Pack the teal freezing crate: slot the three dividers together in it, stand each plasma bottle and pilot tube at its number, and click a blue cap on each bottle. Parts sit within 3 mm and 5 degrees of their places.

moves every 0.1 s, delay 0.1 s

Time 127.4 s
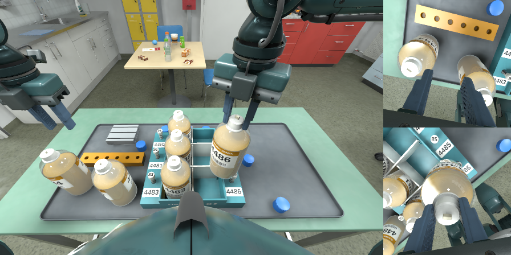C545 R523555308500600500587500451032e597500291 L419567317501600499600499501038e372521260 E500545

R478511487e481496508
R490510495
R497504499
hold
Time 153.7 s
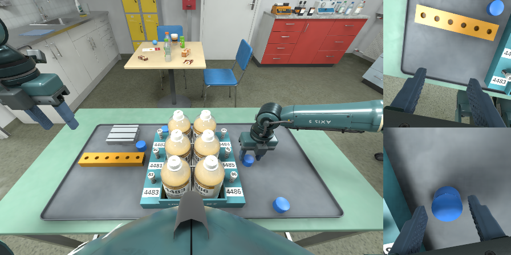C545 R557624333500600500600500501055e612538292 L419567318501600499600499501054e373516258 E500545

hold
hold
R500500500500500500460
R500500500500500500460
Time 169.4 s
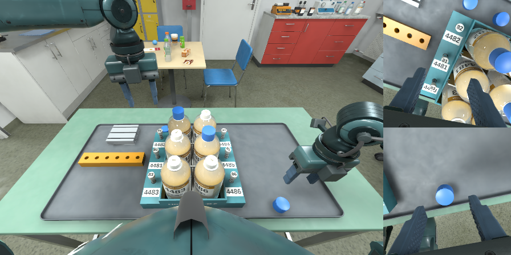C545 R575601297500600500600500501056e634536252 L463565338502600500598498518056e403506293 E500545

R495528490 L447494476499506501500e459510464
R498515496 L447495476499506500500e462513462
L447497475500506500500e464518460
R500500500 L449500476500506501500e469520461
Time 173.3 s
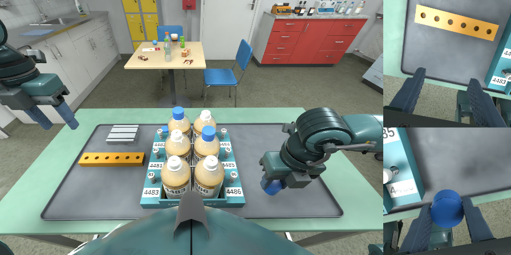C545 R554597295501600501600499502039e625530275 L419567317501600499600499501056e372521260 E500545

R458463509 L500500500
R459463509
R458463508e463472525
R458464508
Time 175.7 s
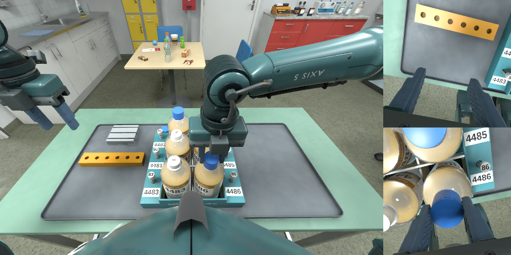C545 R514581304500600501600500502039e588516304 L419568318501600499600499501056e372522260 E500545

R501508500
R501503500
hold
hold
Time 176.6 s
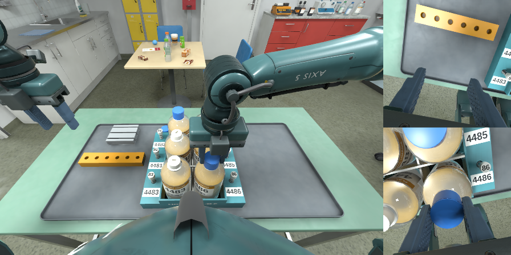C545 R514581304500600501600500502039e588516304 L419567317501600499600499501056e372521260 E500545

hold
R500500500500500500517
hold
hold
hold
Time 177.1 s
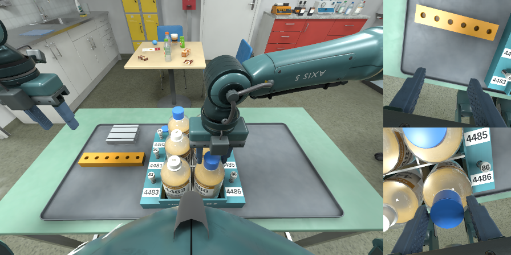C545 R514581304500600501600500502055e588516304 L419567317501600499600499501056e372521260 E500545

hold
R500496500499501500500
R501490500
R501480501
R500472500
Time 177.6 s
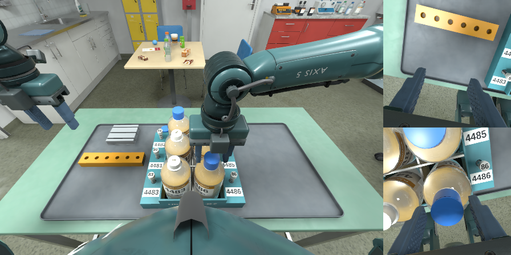C545 R514579304500600500600500501056e588515303 L419567317501600499600499501056e372521260 E500545

R500474500
R500481500
R500489500
hold
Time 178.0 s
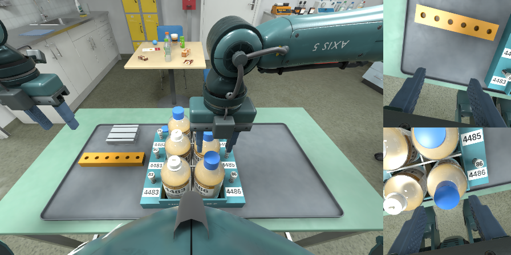C545 R514569303500600500600500501056e589511302 L419567317501600499600499501056e372521260 E500545

hold
hold
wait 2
R500501500
hold
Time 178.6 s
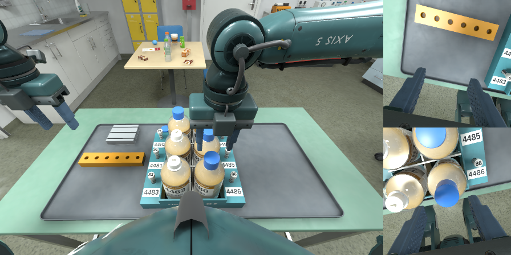C545 R514568304500600500600500501056e589511301 L419567317501600499600499501056e372521260 E500545

hold
hold
B500500497
B500500487
B500500471
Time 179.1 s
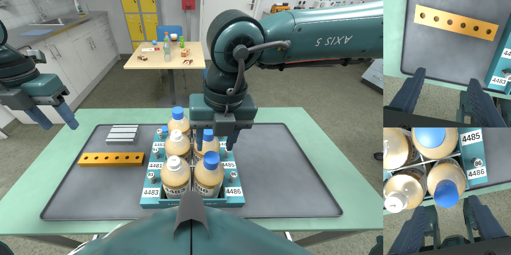C545 R514568304500600500600500501056e589511302 L419567317501600499600499501056e372521259 E500545

B500500454
B500500442
B500500436
B500500435
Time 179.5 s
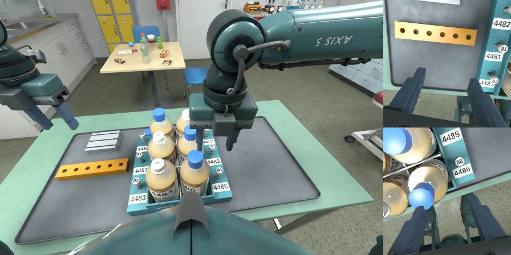C545 R514568304500600500600500501056e587511304 L419567317501600499600499501056e371521256 E500545

B500500439
B500500448
B500500462
B500500478
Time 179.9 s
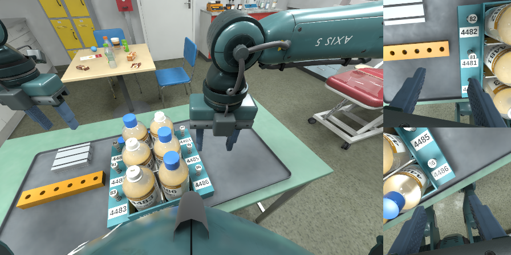C545 R514568304500600500600500501056e588511303 L419567317501600499600499501056e371521258 E500545

hold
hold
hold
hold
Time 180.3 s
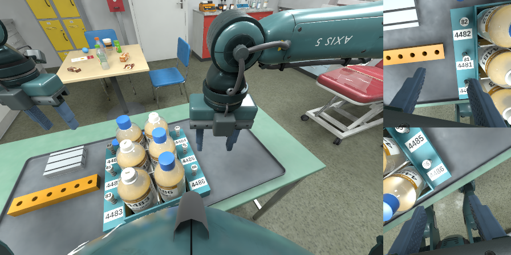C545 R514568304500600500600500501056e589511301 L419568317501600499600499501056e372521260 E500545

hold
L500499505
L500500510
L501512518500499500500
L501526525500498500500
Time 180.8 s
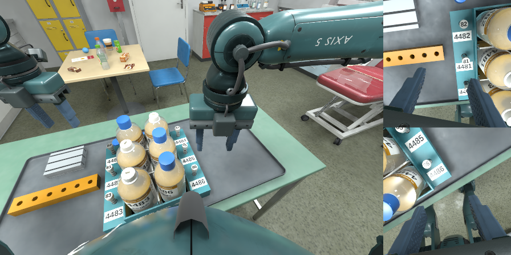C545 R514568304500600500600500501056e589511301 L419567320501600499600499501056e373521261 E500545

L501537530500498500500
L501542533500498500500
L501544533501498500500e513504526
L501545533501497500500
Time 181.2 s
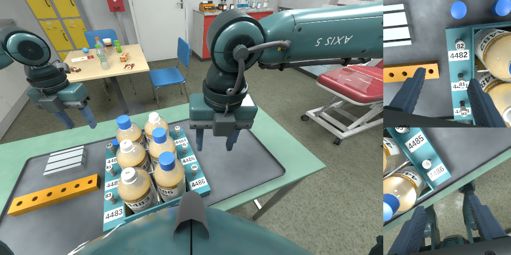C545 R514568304500600500600500501056e589511301 L419582332501600498600499504056e377522271 E500545

L501545532501497500500
L501545532501498500500
L501544529501498500500
L501541524501498500500e518515524
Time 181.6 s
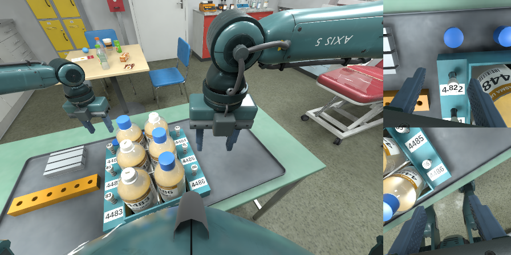C545 R514568304500600500600500501056e589511301 L420602345501600499600499508056e384527283 E500545

L501532516
L500522508
L500511503
hold
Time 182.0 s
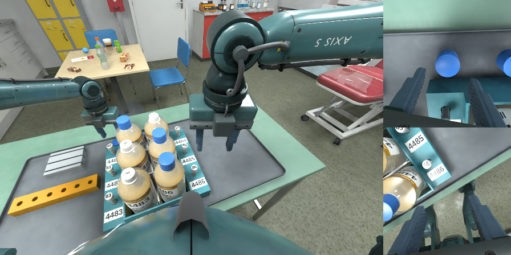C545 R514568304500600500600500501056e589511301 L420616352501600499599499510056e389533290 E500545

hold
hold
L500506500
L500513501
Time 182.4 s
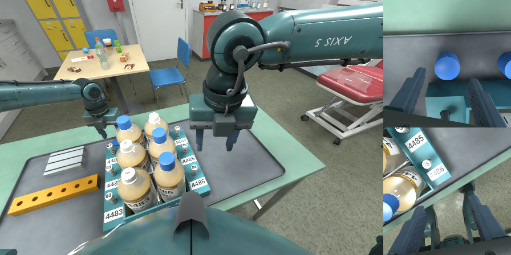C545 R514568304500600500600500501056e589511301 L420617353501600500599499510056e389533290 E500545

L500520501
L501523501
L501521500
L500515500
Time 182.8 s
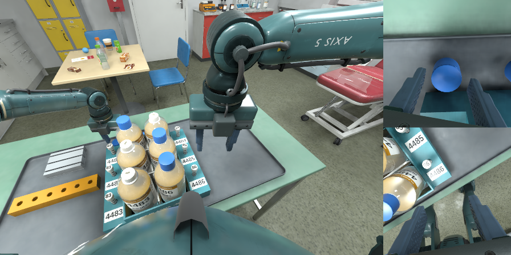C545 R514568304500600500600500501056e589511301 L420626353501600499599499510056e391537292 E500545

L500508500
hold
hold
hold
L500499500500500500460
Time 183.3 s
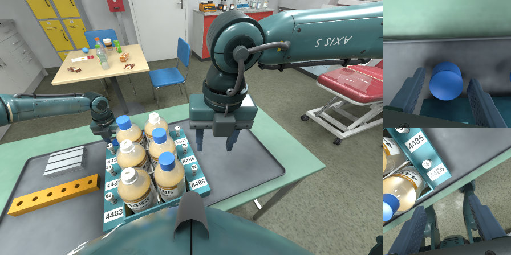C545 R514568304500600500600500501056e589511301 L420629353501600500599499510056e391539293 E500545

L499500500500500500460
L499500500500500500460
L500500500500500500460
L500500500500500500490
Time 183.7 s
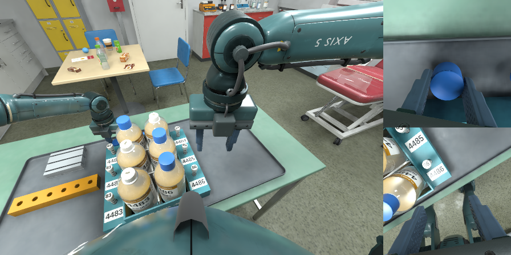C545 R514568304500600500600500501056e589511301 L420629353501600500599499510039e391539293 E500545

L500500500500500500490
L500495500500500500490
L500486500
L500472500e497484497
L500459499
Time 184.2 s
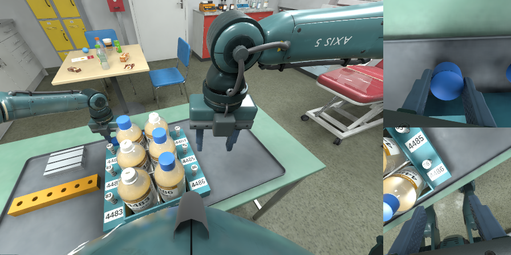C545 R514568304500600500600500501056e589511301 L420625353501600500600499510039e391538292 E500545

L500448500
L501443500
L504443499e499476495
L510443499e502475496
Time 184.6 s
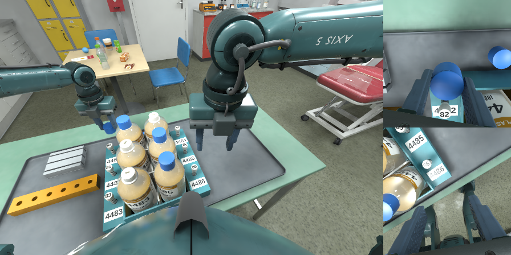C545 R514568304500600500600500501056e589511301 L420602353501600500599499510039e388528288 E500545

L519446498e506477500
L528451497e511479504
L537458495e515480507
L545466494e519482510
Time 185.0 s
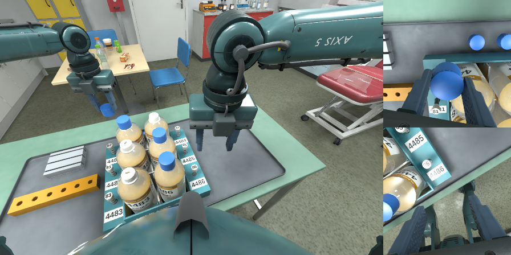C545 R514568303500600500600500501056e589511301 L430579352501600500599499510039e390518288 E500545

L551474494e523483513
L554481493e527486516
L554487493e529488516
L552494493e529491515
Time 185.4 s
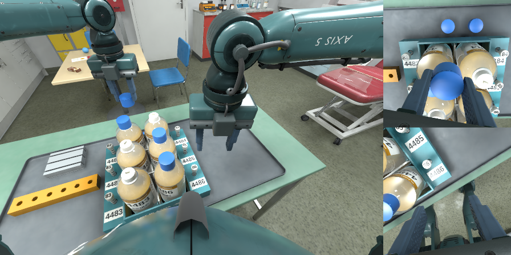C545 R514568304500600500600500501056e589511301 L452568350501600499599499510039e400511293 E500545

L543501494
L527509497
L512511499
hold
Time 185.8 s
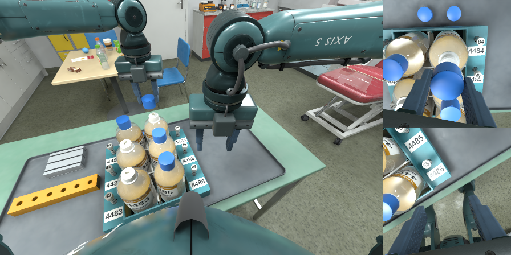C545 R514568304500600500600500501056e589511301 L468570348501600499599499510039e410509299 E500545

L500502500
hold
hold
hold
L500507500
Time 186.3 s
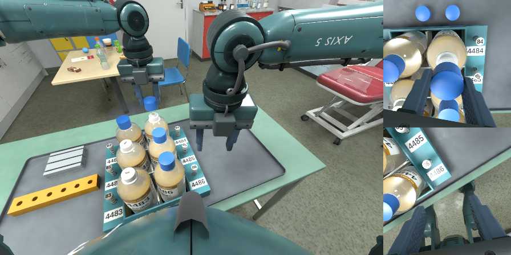C545 R514568304500600500600500501056e589511301 L468571347501600499599499510039e411509299 E500545

L500515500
L500521500
L500521500
L500519500
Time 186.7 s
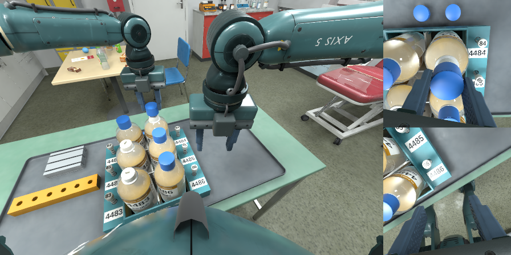C545 R514568304500600500600500501056e589511301 L468578347501600499599499510039e410512300 E500545

L500515500e501504502
L500513500e501502501
L500510500
L500511500
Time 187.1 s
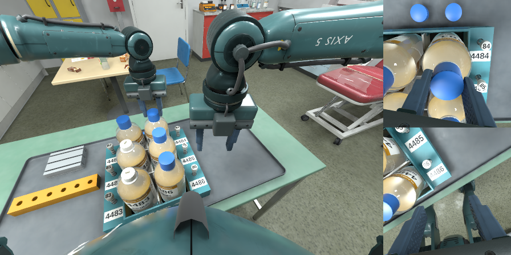C545 R514568304500600500600500501056e589511302 L468583348501600500599499510039e410514301 E500545

L500514500
L500514500
hold
L499509500
L499505500
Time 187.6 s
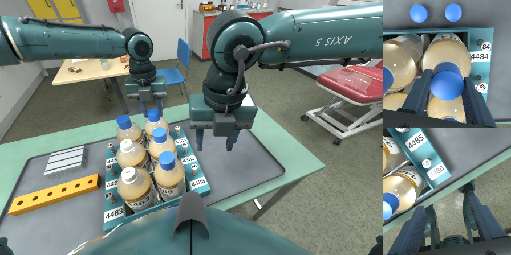C545 R514568304500600501600500501056e589511302 L468583348501600500599499510039e410514302 E500545

L500504499
hold
L500503500
hold
L500500500500500500500
hold
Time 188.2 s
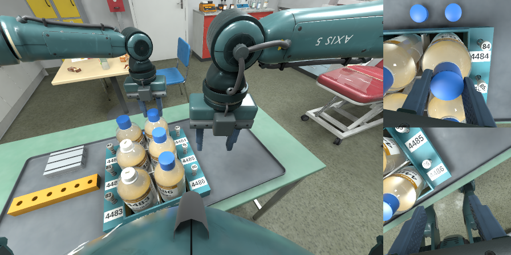C545 R514568304500600500600500501056e589511302 L468583348501600500599499510039e410514301 E500545

hold
hold
L500500500500500500517
hold
hold
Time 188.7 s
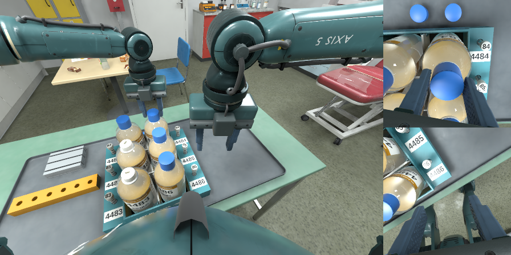C545 R514568304500600500600500501056e589511301 L468583347501600500599499510047e410514301 E500545

hold
hold
L500494500499500500500
L499487500
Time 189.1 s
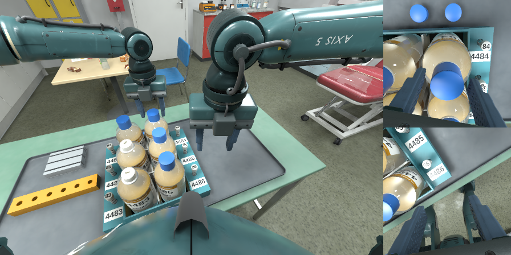C545 R514568304500600500600500501056e589511301 L468583347501600500599499510056e410514301 E500545

L499482502500499500500
L499482505
L498495514498494500500
L496513525497487500500
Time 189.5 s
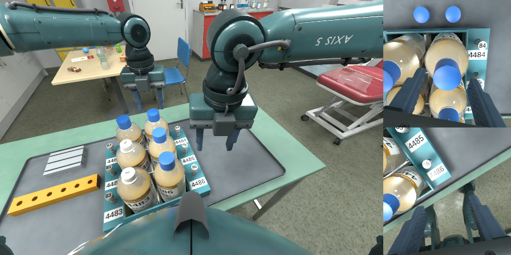C545 R514568304500600500600500501056e589511301 L468576349501600499599499512056e411512301 E500545

L494530533496479499500
L494539535496473499500e521524515
L495546530496471498500e521526514
L497550523496471498500
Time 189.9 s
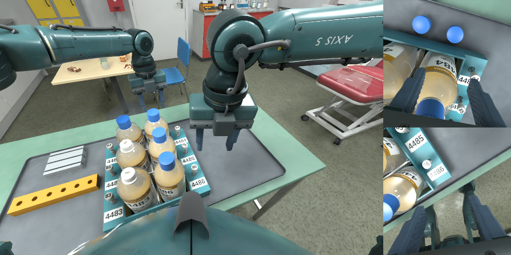C545 R514568303500600500600500501056e589511301 L465589363504600493590500544056e418520306 E500545

L499552515496472497500
L500551509497474497500
L500541505499482498500
L500528502500492499500
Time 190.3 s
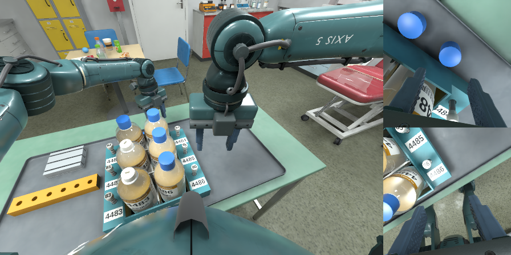C545 R514568303500600500600500501056e589510301 L465611368510599490566501575056e424534310 E500545

L500514501
L500505500
hold
hold
L500506500
